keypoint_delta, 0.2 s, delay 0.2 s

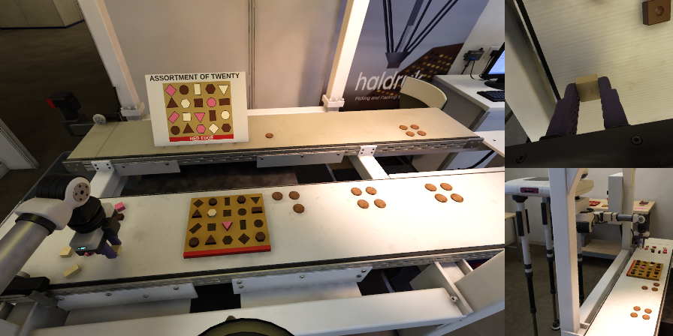R -363 550 292, 0 100 0, -9 0 100, 23. Base. Head -4 42. Camera 609, 0 67 74, 100 0 0

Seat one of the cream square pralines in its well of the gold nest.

R592493537500499504501499495 B500500500 E500501
